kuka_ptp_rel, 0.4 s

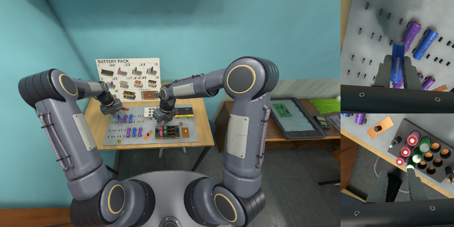R joints -23 45 6 97 -8 51 2, 403 33 134, -19 20 -96, 52 -81 -27, 30. L joints 6 46 -15 82 -2 56 6, 508 307 73, -11 -15 -98, 35 -93 11, 17. Torso joints 538. Base. Camera 47 -1 742, 58 -2 -81, -3 -100 0

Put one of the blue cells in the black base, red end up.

R: PTP_REL {A1 12.53, A2 -4.44, A3 8.33, A4 5.24, A5 19.75, A6 -12.88, A7 0.75}
L: PTP_REL {A1 -2.18, A2 -4.75, A3 1.19, A4 8.24, A5 16.00, A6 3.67, A7 22.06}
L: GRIP(0.0)
